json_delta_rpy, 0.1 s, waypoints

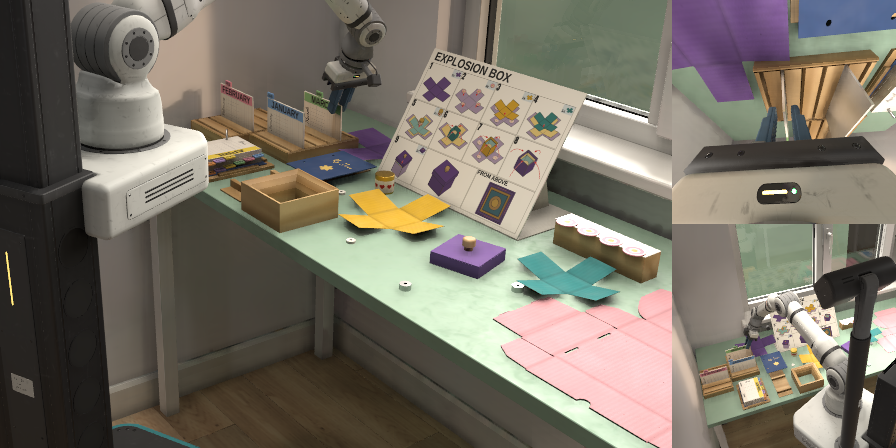R 774 -32 77, 18 38 -91, -91 42 0, 20. Base. Camera -1118 -1030 713, 81 43 -40, 47 -88 3

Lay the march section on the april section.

{"arm": {"position": {"x": -0.6, "y": 0.3, "z": -7.0}, "rotation": {"roll": 0.0, "pitch": -0.1, "yaw": -0.1}}, "base": {"forward": -0.4, "left": 0.0, "turn_left": 0.0}}
